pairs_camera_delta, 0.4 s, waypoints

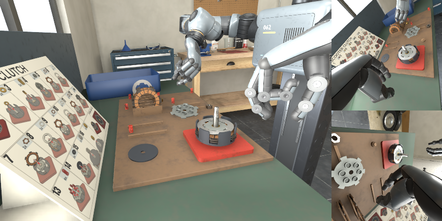R 40 -113 664, -69 67 27, 38 66 -65, 5, tips 25 27 124, 25 62 124, 6 35 76, -12 33 68. L 188 -1 304, 6 93 37, 82 17 -55, 26, tips 16 -26 124, 25 -68 125, 6 -68 125, -13 -40 66. Base. Camera 310, -6 -92 -38

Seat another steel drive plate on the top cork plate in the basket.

R: position x=-79 y=-16 z=+70 rotation rx=-15.6 ry=+18.7 rz=-10.4 grip=-1 thumb thumb_x=+0 thumb_y=+0 thumb_z=+0 middle middle_x=+0 middle_y=+0 middle_z=+0 ring ring_x=+0 ring_y=+0 ring_z=+0 | L: position x=+0 y=+0 z=+0 rotation rx=-0.1 ry=+0.0 rz=+0.0 grip=-1 thumb thumb_x=+0 thumb_y=+0 thumb_z=+0 index index_x=+0 index_y=+0 index_z=+0 middle middle_x=+0 middle_y=+0 middle_z=+0 ring ring_x=+0 ring_y=+0 ring_z=-1 | base forward=+0 left=+0 turn_left=+0.0
